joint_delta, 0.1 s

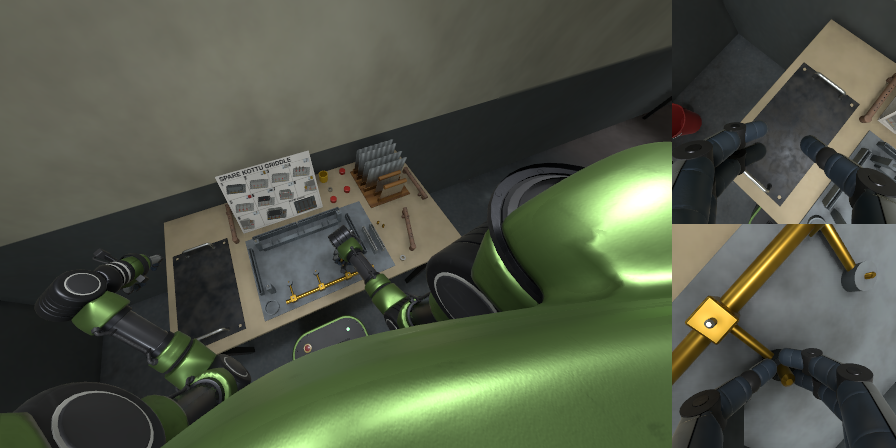R joints -8 -7 86 -15 -97 -41, 390 -179 44, 17 21 -96, 62 73 27, 7, tips 0 -15 145, 12 4 143, -12 14 145. L joints 33 1 126 36 -99 97, 481 413 357, 32 30 -90, 57 -82 -7, 30, tips 0 24 146, 12 -23 147, -12 -23 147. Torso joints 816. Base. Camera 91 -25 1003, 44 -19 -88, -39 -92 0

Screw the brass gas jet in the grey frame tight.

R437511482349569251493t500505499i500499500m500496499 L500500500500500500501t500500500i500500499m500500499 B500500500
